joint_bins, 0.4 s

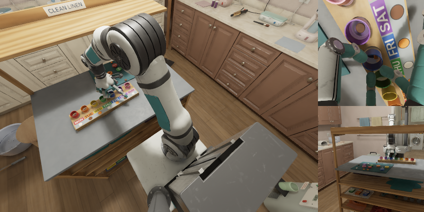R joints -14 22 103 -1 54 -92, 568 127 68, 1 -1 -100, -29 96 -1, 31, tips 0 -24 133, 109 -36 132, 14 20 133, -14 19 133, -106 -34 135. Torso joints 585. Base. Camera -2 148 676, 43 -30 -85, -58 -82 0

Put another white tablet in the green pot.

154 145 103 128 136 114 52 128 128 128 129 128 127 128 128 128 128 128 128 125 127 125 128 128 128 128
